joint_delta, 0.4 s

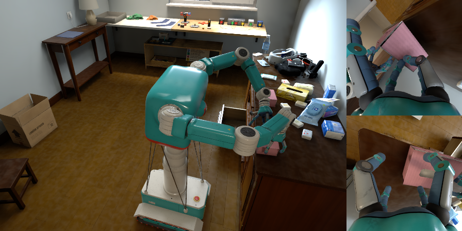R joints 91 27 -74 68 98 -80 -6, 533 -21 96, -5 19 -98, 43 89 15, 99, tips 0 -56 123, 57 0 123, 0 56 123, -56 0 123. L joints 93 65 -112 99 2 24 78, 515 157 81, 19 -80 -57, -13 56 -82, 0, tips 0 6 122, 94 0 110, 0 -6 122, -58 0 123. Torso joints 317. Base. Camera 299 -1032 924, -24 78 -58, 96 29 0

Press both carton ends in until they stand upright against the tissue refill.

R536441470447466439325501t500499500i500500500m500500500 L618626430625464519556500t500499500i499500500m500501500r500500500 B500500500
